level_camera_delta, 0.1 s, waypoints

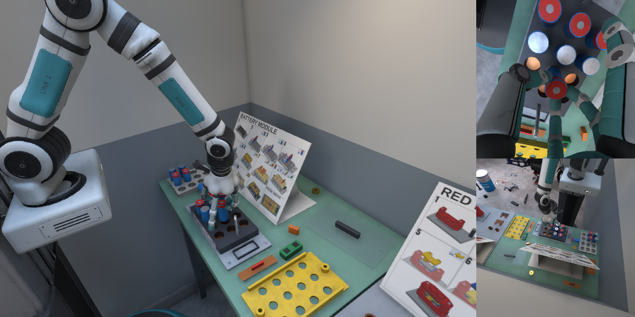R -106 545 677, -12 97 19, 99 12 3, 26, tips 0 -21 146, 89 -29 145, 12 17 146, -13 17 146, -90 -29 145. Base. Camera 656, -5 49 87, 100 10 0

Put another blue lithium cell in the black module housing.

R500501500500501499486t500516491i500500500m492488492r509487492l499500500
